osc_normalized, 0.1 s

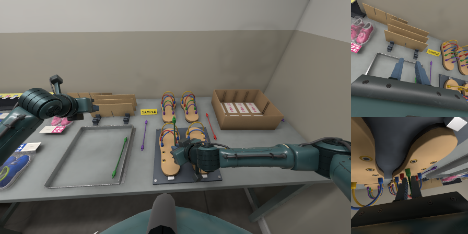R 461 -32 66, 67 39 -63, -51 86 0, 11. L 569 301 206, 75 -2 -66, 3 -100 7, 31. Base. Camera 113 -6 540, 75 -5 -66, -7 -100 0

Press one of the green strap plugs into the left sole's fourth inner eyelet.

[0.000, 0.000, 0.000, 0.000, 0.000, 0.000, 0.72, 0.000, 0.000, 0.000, 0.000, 0.000, 0.000, 0.44, 0.000, 0.000, 0.000]
